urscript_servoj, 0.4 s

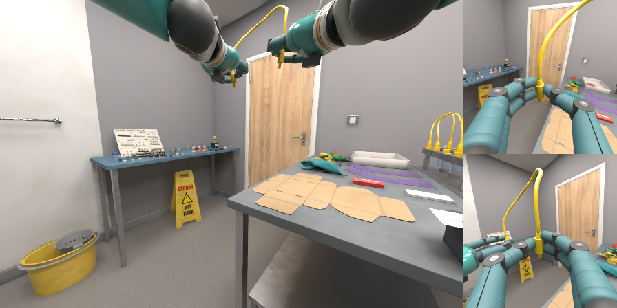R joints 123 52 -107 111 -10 -61 -140, 619 -3 425, 90 39 22, 40 -92 -3, 7, tips 0 -14 144, 12 8 146, -12 11 145. L joints 124 59 -109 106 12 -62 -152, 676 136 404, 100 -3 2, -4 -100 4, 7, tips 0 12 145, 12 -11 146, -12 -12 147. Torso joints 477. Base. Camera 198 21 240, 96 24 -14, 24 -97 0
servoj([2.1397, 0.9132, -1.8611, 1.9311, -0.1784, -1.0662, -2.4445]) # right
rq_move(241) # right
set_thumb([0.000, -0.014, 0.144]) # right
set_index([0.012, 0.008, 0.146]) # right
set_middle([-0.012, 0.011, 0.145]) # right
servoj([2.1582, 1.0273, -1.8951, 1.8450, 0.2012, -1.0790, -2.6606]) # left
rq_move(241) # left
set_thumb([0.000, 0.012, 0.145]) # left
set_index([0.012, -0.011, 0.146]) # left
set_middle([-0.012, -0.012, 0.147]) # left
set_torso([0.477])
set_base([0.000, 0.000, 0.0000])

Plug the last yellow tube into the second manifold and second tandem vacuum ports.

servoj([2.1408, 0.9116, -1.8609, 1.9311, -0.1761, -1.0674, -2.4459]) # right
rq_move(255) # right
set_thumb([0.000, 0.004, 0.136]) # right
set_index([0.012, -0.008, 0.139]) # right
set_middle([-0.012, 0.000, 0.140]) # right
servoj([2.1581, 1.0298, -1.8949, 1.8471, 0.1996, -1.0787, -2.6596]) # left
rq_move(255) # left
set_thumb([0.000, -0.015, 0.129]) # left
set_index([0.012, 0.010, 0.136]) # left
set_middle([-0.012, 0.011, 0.135]) # left
set_base([-0.017, -0.025, 0.0052])
